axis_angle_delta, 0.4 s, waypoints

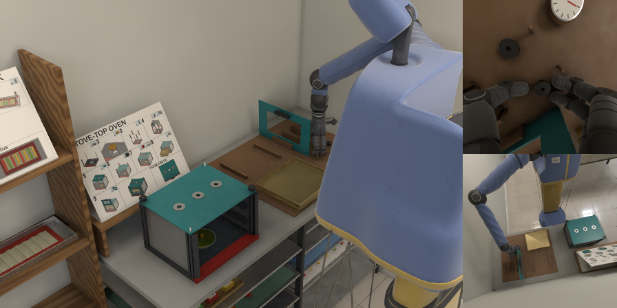R 715 -633 13, -2 0 -100, -73 68 2, 38, tips 0 -31 158, 15 30 160, -15 30 161. Base. Camera -582 1253 1440, 59 -60 -54, -72 -69 -2

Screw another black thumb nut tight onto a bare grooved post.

position: 0.0 0.0 0.0; rotation: -0.08 -0.99 0.14 0.1; gripper: 2.9; thumb: 0.0 0.7 0.0; index: 0.0 -0.8 0.0; middle: 0.0 -0.9 -0.1
base: 0.0 0.0 0.0
